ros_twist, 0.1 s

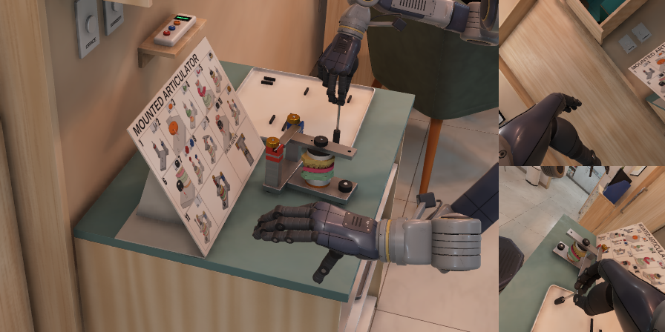R 382 -337 135, 0 0 -100, 48 88 0, 7, tips 16 36 124, 24 57 125, 6 58 126, -10 41 58, -21 40 53. L 532 386 279, 65 -17 -74, -72 19 -67, 96, tips 15 12 123, 21 -106 124, 4 -106 125, -13 -107 122, -28 -104 102. Base. Camera 618 1324 1054, -2 -83 -56, -100 0 3

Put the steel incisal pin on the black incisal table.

right_twist: {linear: {x: 0.002, y: 0.033, z: 0.171}, angular: {x: 0.00, y: 0.00, z: 0.14}}
right_gripper: {position: 0.000}
right_thumb: {thumb_x: 0.000, thumb_y: 0.000, thumb_z: 0.000}
right_index: {index_x: 0.000, index_y: 0.000, index_z: 0.000}
right_middle: {middle_x: 0.000, middle_y: 0.000, middle_z: 0.000}
right_ring: {ring_x: 0.000, ring_y: 0.000, ring_z: 0.000}
right_little: {little_x: 0.000, little_y: 0.000, little_z: 0.000}
left_twist: {linear: {x: 0.000, y: 0.000, z: 0.000}, angular: {x: 0.00, y: 0.00, z: 0.00}}
left_gripper: {position: 0.096}
left_thumb: {thumb_x: 0.000, thumb_y: 0.000, thumb_z: 0.000}
left_index: {index_x: 0.000, index_y: 0.000, index_z: 0.000}
left_middle: {middle_x: 0.000, middle_y: 0.000, middle_z: 0.000}
left_ring: {ring_x: 0.000, ring_y: 0.000, ring_z: 0.000}
left_little: {little_x: 0.000, little_y: 0.000, little_z: 0.000}
cmd_vel: {linear: {x: 0.000, y: 0.000}, angular: {z: 0.00}}
